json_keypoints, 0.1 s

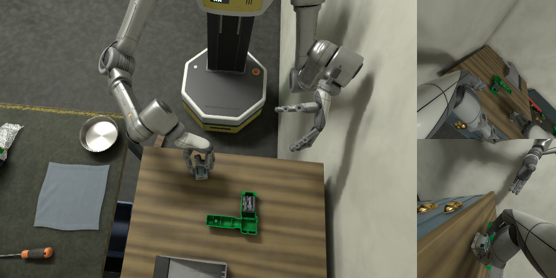R 734 -49 41, 70 14 -70, -16 99 5, 19, tips 14 25 134, 17 74 135, 7 47 73, -11 43 65. L 612 193 159, 33 -87 -37, -79 -46 39, 104, tips 9 10 133, 25 -112 135, 6 -113 135, -11 -113 131. Camera 924 -3 936, -31 -4 -95, -10 100 -1
{"right": {"points": [649.9, -66.8, 124.3, 737.3, -68.6, 39.8, 731.2, -30.2, 41.6], "thumb": [14.4, 25.2, 133.9], "index": [17.0, 73.9, 135.3], "middle": [7.0, 46.8, 73.3], "ring": [-10.6, 43.3, 65.2]}, "left": {"points": [572.6, 297.3, 203.6, 562.5, 164.3, 182.9, 660.8, 221.8, 134.6], "thumb": [8.8, 9.9, 133.1], "index": [24.9, -112.5, 134.8], "middle": [6.5, -112.5, 135.3], "ring": [-11.4, -113.2, 131.3]}}

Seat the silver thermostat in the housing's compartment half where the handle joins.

{"right": {"points": [657.2, -57.6, 157.3, 743.4, -53.1, 73.1, 739.8, -28.9, 74.2], "thumb": [15.4, 46.0, 129.0], "index": [19.4, 53.9, 129.3], "middle": [7.0, 46.8, 70.3], "ring": [-10.6, 44.3, 63.0]}, "left": {"points": [572.5, 297.4, 203.5, 562.4, 164.4, 182.8, 660.8, 221.9, 134.7]}}
